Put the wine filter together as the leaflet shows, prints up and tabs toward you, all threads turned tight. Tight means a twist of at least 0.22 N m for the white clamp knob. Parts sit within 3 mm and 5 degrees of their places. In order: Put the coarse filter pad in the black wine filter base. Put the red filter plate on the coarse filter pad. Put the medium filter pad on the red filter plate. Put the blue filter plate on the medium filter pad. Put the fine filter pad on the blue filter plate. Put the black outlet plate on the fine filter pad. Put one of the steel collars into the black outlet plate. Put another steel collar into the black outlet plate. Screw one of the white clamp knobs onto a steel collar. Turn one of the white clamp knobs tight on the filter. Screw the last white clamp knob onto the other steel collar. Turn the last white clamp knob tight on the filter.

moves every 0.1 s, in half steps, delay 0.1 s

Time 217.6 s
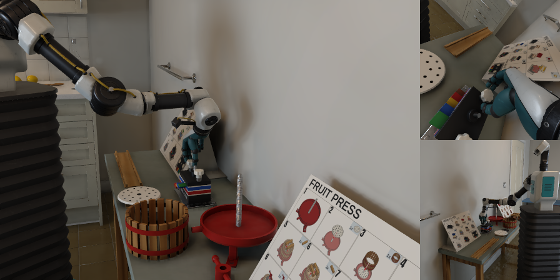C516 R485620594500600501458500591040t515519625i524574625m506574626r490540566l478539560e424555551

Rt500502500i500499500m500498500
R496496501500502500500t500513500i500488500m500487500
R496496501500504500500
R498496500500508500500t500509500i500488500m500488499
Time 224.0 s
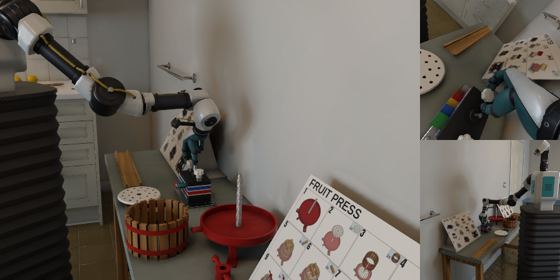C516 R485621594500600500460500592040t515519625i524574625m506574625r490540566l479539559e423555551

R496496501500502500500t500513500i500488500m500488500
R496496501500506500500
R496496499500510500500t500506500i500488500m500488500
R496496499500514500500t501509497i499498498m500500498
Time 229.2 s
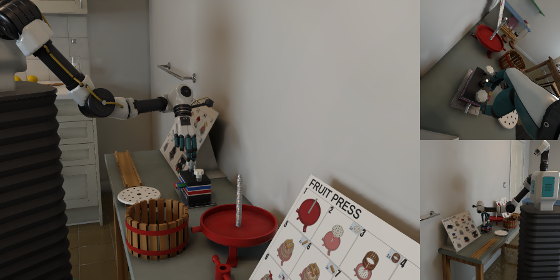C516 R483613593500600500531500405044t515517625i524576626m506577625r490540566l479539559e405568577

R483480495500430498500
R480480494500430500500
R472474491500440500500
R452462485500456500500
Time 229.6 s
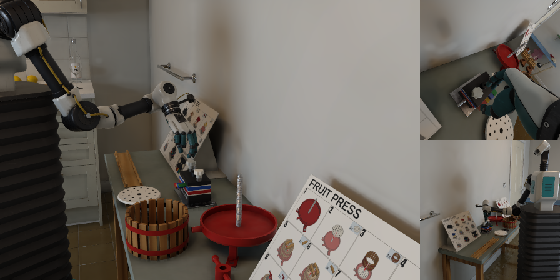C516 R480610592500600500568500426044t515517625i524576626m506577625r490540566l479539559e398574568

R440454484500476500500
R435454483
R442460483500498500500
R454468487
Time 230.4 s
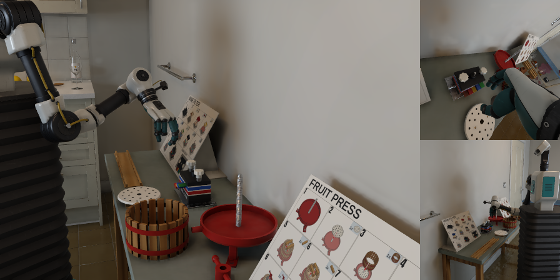C516 R463599587501600500578500438044t515517625i524576626m506577625r490540566l479539559e386579554

hold
hold
hold
hold
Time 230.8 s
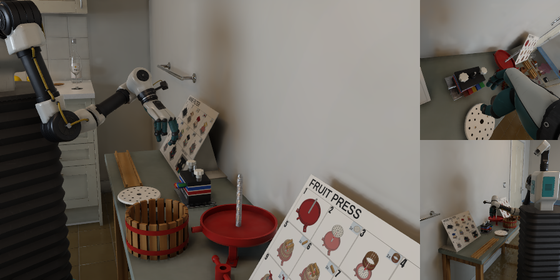C516 R463599587500600500578500438044t515517625i524576626m506577625r490540566l479539559e386579554

hold
hold
hold
hold
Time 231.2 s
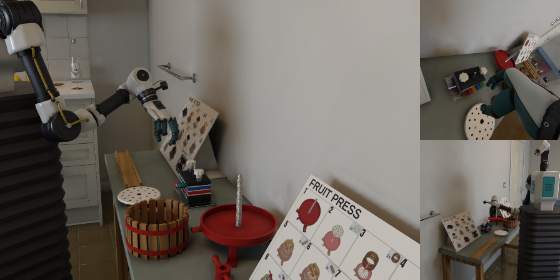C516 R463599587500600500578500438044t515517625i524576626m506577625r490540566l479539559e386579554

done
